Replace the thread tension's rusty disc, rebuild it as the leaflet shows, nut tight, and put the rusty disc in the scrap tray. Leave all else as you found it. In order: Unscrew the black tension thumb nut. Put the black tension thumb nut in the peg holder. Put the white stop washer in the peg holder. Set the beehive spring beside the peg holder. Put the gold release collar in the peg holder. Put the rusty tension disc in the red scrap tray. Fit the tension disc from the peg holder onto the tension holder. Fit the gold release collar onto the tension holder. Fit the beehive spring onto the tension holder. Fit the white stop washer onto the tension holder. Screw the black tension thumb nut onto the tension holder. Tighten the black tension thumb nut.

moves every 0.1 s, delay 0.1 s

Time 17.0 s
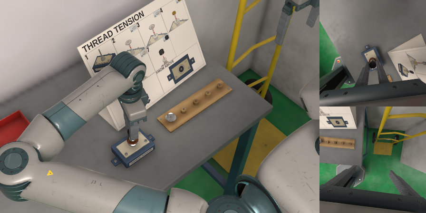C552 R606715493500600500581500559128e686675489 L483749424500600500459500591030e432686357

hold
hold
L500499498500514500500
L500499498500529500500e500498500
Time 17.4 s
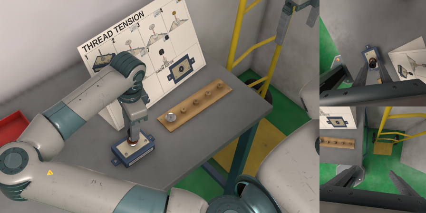C552 R606715493500600500581500559128e686675489 L483749424500600499457500590036e432686357

L500500498500547500500
L500500499500559500500
L500500499500567500500
L500499499500570500500
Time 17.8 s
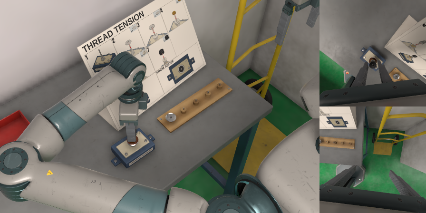C552 R606715493500600500581500559128e686675489 L483749424500600500511500599036e431686357

L500499499500571500500
L500499499500571500500e501502502
L500499499500571500500
L500499499500571500500
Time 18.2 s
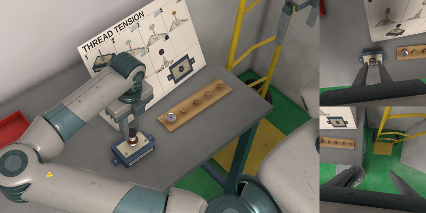C552 R606715493500600500581500559128e686675489 L483749424500600500581500559036e431688357

L500500499500571500500
L500500499500571500500e501503502
L500500499500571501500
L500499499500571501500
